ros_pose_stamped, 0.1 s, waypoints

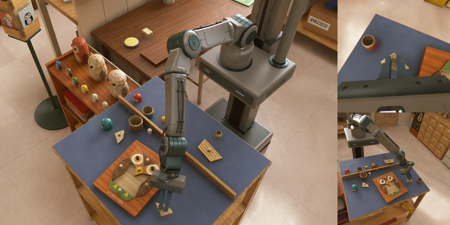R 774 287 65, 52 33 -79, 53 -85 -1, 11. Camera 1076 624 1144, -43 -45 -78, -73 68 1
pose: {position: {x: 0.7736, y: 0.2867, z: 0.0651}, orientation: {x: -0.909, y: -0.262, z: -0.310, w: 0.093}}
gripper: {position: 0.0108}

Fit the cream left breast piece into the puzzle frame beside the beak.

pose: {position: {x: 0.7692, y: 0.2377, z: 0.0948}, orientation: {x: -0.933, y: -0.163, z: -0.316, w: 0.057}}
gripper: {position: 0.0000}
